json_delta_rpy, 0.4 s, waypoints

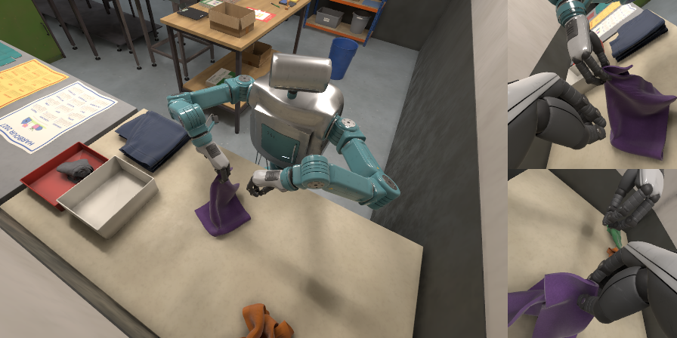R 550 -41 1011, 2 4 -100, 26 97 4, 3, tips 18 41 122, 21 58 124, 4 59 124. L 549 115 1049, 1 -14 -99, -35 93 -14, 0, tips 14 -42 124, 22 -53 126, 4 -52 125. Base. Camera 923 282 1684, -55 -29 -79, -54 84 7

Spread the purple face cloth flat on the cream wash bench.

{"right": {"position": {"x": 4.8, "y": -2.2, "z": 20.6}, "rotation": {"roll": 1.6, "pitch": -0.7, "yaw": -8.2}, "grip": 0.00, "thumb": {"thumb_x": -0.7, "thumb_y": 12.1, "thumb_z": -4.9}, "index": {"index_x": -0.7, "index_y": -9.2, "index_z": -3.1}, "middle": {"middle_x": -0.1, "middle_y": -4.0, "middle_z": -2.3}}, "left": {"position": {"x": 4.2, "y": 11.9, "z": -9.8}, "rotation": {"roll": -2.6, "pitch": 5.7, "yaw": 6.0}, "grip": 0.17, "thumb": {"thumb_x": 0.8, "thumb_y": 11.4, "thumb_z": 0.0}, "index": {"index_x": -1.1, "index_y": -9.6, "index_z": -0.2}, "middle": {"middle_x": 0.0, "middle_y": -10.1, "middle_z": 0.0}}, "base": {"forward": 0.0, "left": 0.1, "turn_left": 0.0}}
